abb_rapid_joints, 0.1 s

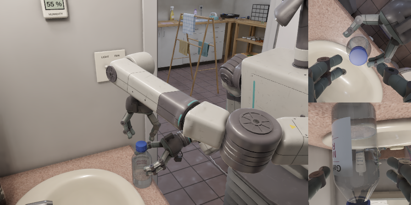R joints -20 19 -26 141 -42 -50 -44, 474 -217 98, 94 -4 -34, 4 100 0, 92, tips 0 -57 145, 12 52 147, -12 52 147. L joints 100 -15 -76 55 -98 102 -156, 481 -217 208, 0 0 -100, -71 71 0, 56, tips 0 37 146, 12 -36 147, -12 -36 147. Torso joints 221. Camera 733 448 649, -37 -83 -41, -91 41 0
T_ROB_R: MoveAbsJ [-20.3,18.9,-26.0,140.5,-42.1,-49.8,-44.1], vmax, fine, tool0;
T_ROB_R: g_MoveTo 92.4;
T_ROB_R: Set_thumb [0.0,-57.1,145.3];
T_ROB_R: Set_index [11.5,52.2,146.8];
T_ROB_R: Set_middle [-11.5,52.4,146.6];
T_ROB_L: MoveAbsJ [99.5,-15.2,-75.7,55.0,-97.5,101.5,-155.6], vmax, fine, tool0;
T_ROB_L: g_MoveTo 55.5;
T_ROB_L: Set_thumb [0.0,36.8,145.8];
T_ROB_L: Set_index [11.5,-35.8,146.7];
T_ROB_L: Set_middle [-11.5,-35.8,146.7];
Set_torso [220.5];

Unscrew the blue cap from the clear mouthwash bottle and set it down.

T_ROB_R: g_MoveTo 85.1;
T_ROB_R: Set_thumb [0.0,-48.1,145.3];
T_ROB_R: Set_index [11.5,49.2,146.8];
T_ROB_R: Set_middle [-11.5,49.4,146.6];
T_ROB_L: g_MoveTo 56.1;
T_ROB_L: Set_thumb [0.0,37.1,145.9];
T_ROB_L: Set_index [11.5,-36.2,146.1];
T_ROB_L: Set_middle [-11.5,-36.2,146.1];
